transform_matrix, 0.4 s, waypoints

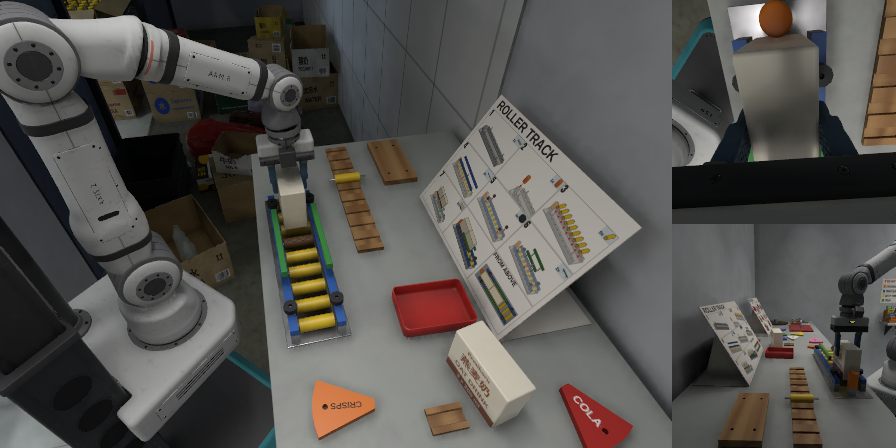R 380 -100 120, 0 0 -100, 73 -69 0, 52. Base. Camera -152 -588 683, 60 41 -69, 56 -83 -1
matrix: 0.687 0.727 0.003 0.380 0.727 -0.687 0.001 -0.100 0.003 0.002 -1.000 0.120; gripper: 0.052
base: 0.000 0.000 0.000

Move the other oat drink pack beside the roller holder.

matrix: 0.686 0.727 0.008 0.388 0.727 -0.687 -0.001 -0.108 0.005 0.006 -1.000 0.190; gripper: 0.044
base: 0.000 0.000 0.001
